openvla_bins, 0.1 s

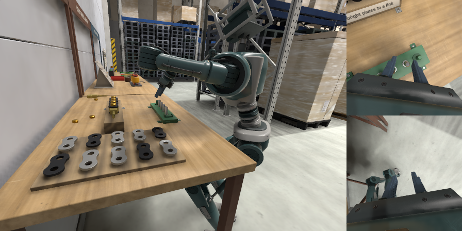R 305 -314 1348, -5 94 33, 63 -23 74, 38. L -91 -128 969, -50 75 43, 31 -31 90, 42. Base. Camera 307, 4 -94 -33

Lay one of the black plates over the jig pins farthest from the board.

128 128 128 128 128 128 88 122 132 113 124 138 127 112 128 128 128
